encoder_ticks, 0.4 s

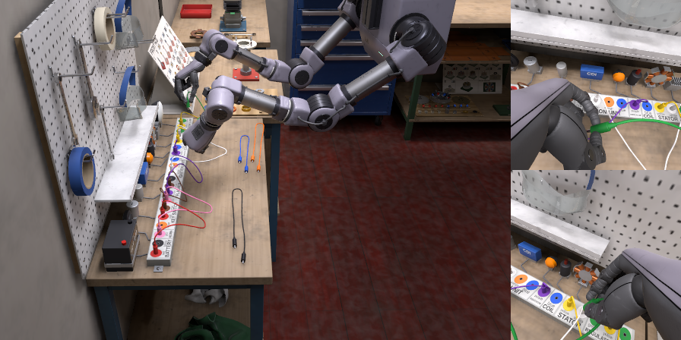R joints 40 -8 81 4 -81 16, 682 -160 167, 3 34 -94, 99 -11 -1, 3, tips 15 37 124, 21 55 125, 5 55 125, -12 43 56, -28 40 51. L joints 46 -8 67 17 -90 35, 667 97 145, -25 -62 -75, -90 -14 41, 1, tips 15 -35 108, 22 -56 109, 5 -45 63, -12 -43 55, -28 -39 51. Torso joints 523. Base. Camera 777 1525 1000, -16 -81 -56, -98 19 0
2504,1962,2966,2097,1124,2236,3,15,37,124,21,55,125,5,55,125,-12,43,56,-28,40,51,2574,1961,2813,2244,1024,2449,1,15,-35,108,22,-56,109,5,-45,63,-12,-43,55,-28,-39,51,523,0,0,2048

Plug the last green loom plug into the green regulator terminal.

2511,1965,2836,1820,1205,2394,0,17,57,116,20,44,122,5,45,120,-12,42,57,-28,41,51,2606,1917,2662,2337,1136,2493,0,17,-40,105,22,-50,107,5,-44,64,-12,-42,56,-27,-40,51,523,0,0,2048
